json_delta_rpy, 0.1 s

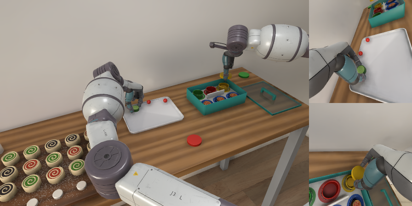R 867 -259 109, 1 1 -100, 69 -73 0, 35, tips 21 20 154, 21 97 155, 9 54 91. L 953 219 25, 0 0 -100, -42 91 0, 18, tips 21 -32 153, 23 -86 155, 9 -55 85. Camera 103 528 676, 73 -36 -58, -47 -88 -5

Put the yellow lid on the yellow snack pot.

{"right": {"position": {"x": -3.3, "y": 3.8, "z": -9.1}, "rotation": {"roll": -0.2, "pitch": 0.0, "yaw": -0.9}, "grip": 0.28}, "left": {"position": {"x": 0.0, "y": 0.1, "z": 0.0}, "grip": 0.02}}
